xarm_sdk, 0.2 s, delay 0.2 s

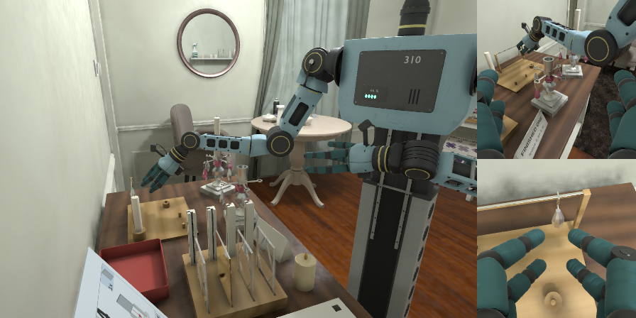R 491 -638 885, 60 -40 -70, -56 -83 0, 22, tips 19 -19 131, 19 19 131, -19 19 131, -19 -19 131. L 266 -97 1067, 7 -98 -17, -100 -8 0, 112, tips 19 66 131, 19 -66 131, -19 -66 131, -19 66 131. Base. Camera 926 262 1306, -66 -68 -32, -71 70 0
right.set_servo_cartesian([490.8, -637.7, 885.5, -179.9, -45.9, -34.1])
right.set_gripper_position(168)
right.move_thumb(18.6, -19.1, 131.3)
right.move_index(18.6, 19.2, 131.1)
right.move_middle(-18.6, 18.7, 131.3)
right.move_ring(-18.6, -19.5, 131.4)
left.set_servo_cartesian([266.3, -97.2, 1066.5, 180.0, -79.9, -85.6])
left.set_gripper_position(850)
left.move_thumb(18.8, 65.5, 130.8)
left.move_index(18.6, -66.2, 131.0)
left.move_middle(-18.6, -66.1, 130.9)
left.move_ring(-18.6, 65.9, 130.9)
base.move(0.0, 0.0, 0.0)

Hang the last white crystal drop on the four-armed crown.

right.set_servo_cartesian([514.6, -655.3, 855.3, -180.0, -46.3, -34.5])
right.set_gripper_position(171)
right.move_index(18.6, 18.5, 131.4)
right.move_ring(-18.6, -19.9, 131.3)
left.set_servo_cartesian([266.7, -97.5, 1066.3, 180.1, -80.0, -85.8])
left.move_thumb(18.8, 65.8, 130.7)
left.move_index(18.6, -66.2, 131.1)
left.move_middle(-18.6, -65.6, 130.9)
left.move_ring(-18.6, 65.8, 131.0)
